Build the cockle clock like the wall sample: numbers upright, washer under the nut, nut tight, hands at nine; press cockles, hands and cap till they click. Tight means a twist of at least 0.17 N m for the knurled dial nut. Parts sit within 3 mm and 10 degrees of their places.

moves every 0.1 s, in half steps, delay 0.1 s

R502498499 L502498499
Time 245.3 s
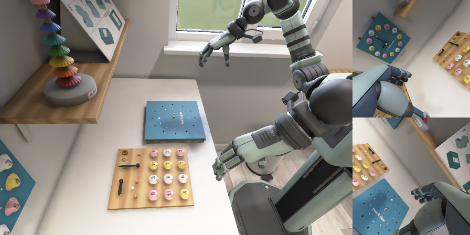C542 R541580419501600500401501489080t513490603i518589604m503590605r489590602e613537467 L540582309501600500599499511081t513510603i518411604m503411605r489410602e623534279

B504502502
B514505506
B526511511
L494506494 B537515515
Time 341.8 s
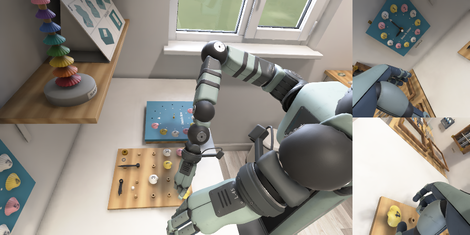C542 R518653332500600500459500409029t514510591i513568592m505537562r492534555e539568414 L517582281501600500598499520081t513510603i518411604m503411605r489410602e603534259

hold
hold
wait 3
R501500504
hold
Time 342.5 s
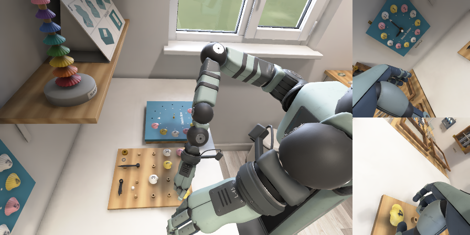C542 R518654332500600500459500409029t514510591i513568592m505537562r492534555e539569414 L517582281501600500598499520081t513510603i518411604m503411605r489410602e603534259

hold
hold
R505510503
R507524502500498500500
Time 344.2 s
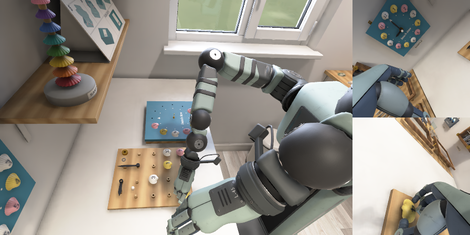C542 R518662333500600500460500408021t513516590i514562592m505537562r492534555e537574413 L517582281501600500598499520081t513510603i518411604m503411605r489410602e603534259

Rt500500501i501495500
Rt500499500i500498499
Rt500502499i500497498m500500498r500500498
Rm500500497
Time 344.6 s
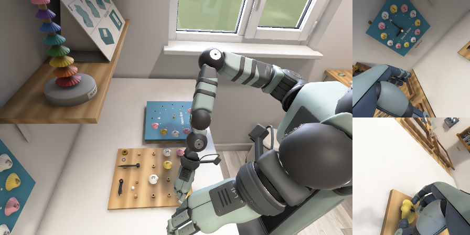C542 R518662332500600500460500408020t513516591i514560591m505537562r492534555e537574413 L517582281501600500598499520081t513510603i518411604m503411605r489410602e603534259

R503496501t501504499i501495499r500500497
R503494501m500500497
R503490501t500503500r500500498
R503482501i501495499m500500498r500501498
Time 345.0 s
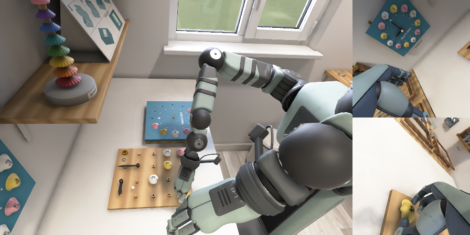C542 R518661332500600500460500408018t514517591i514559591m505537558r492534552e538573413 L517582281501600500598499520081t513510603i518411604m503411605r489410602e603534259

R503470501t500504499
R501456504
R504438511
R502438535e517470543
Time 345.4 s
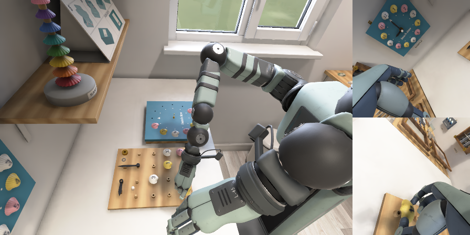C542 R519652333500600500460500408017t514518591i515559592m505537557r492535550e540567415 L517582281501600500598499520081t513510603i518411604m503411605r489410602e603534259

R501454569
R501474596500502500500
R502488606
R502498608500502500500
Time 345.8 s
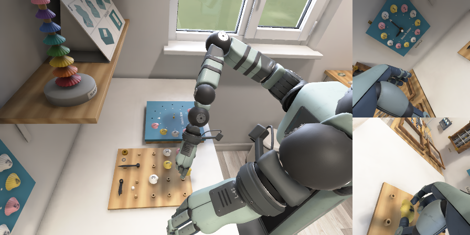C542 R519645351500600500459500409017t514518591i515559592m505537557r492535550e546564433 L517582282501600500598499520081t513510603i518411604m503411605r489410602e603534259

R502500606500502500500
R500500607
R501498604502502499500e555528583
R501498604502504499500e560532578
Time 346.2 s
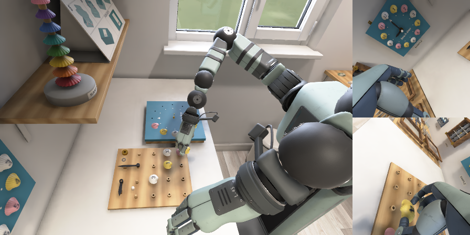C542 R519646373500600500458500409017t514518591i515559592m505537557r492535550e558568452 L517582282501600500598499520081t513510603i518411604m503411605r489410602e603534259

R500498607e566528572
R500500607e568530565
R501498604501502502500
R501498604501504502500
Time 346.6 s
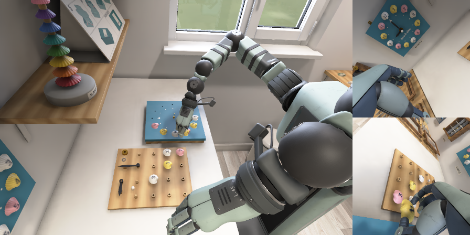C542 R519646396500600499456499410017t514518591i515559592m505537557r492535550e573575467 L517582282501600500598499520081t513510603i518411604m503411605r489410602e603534259

R502498606502504499500
R502498606
R501498604502502499500
R502498606
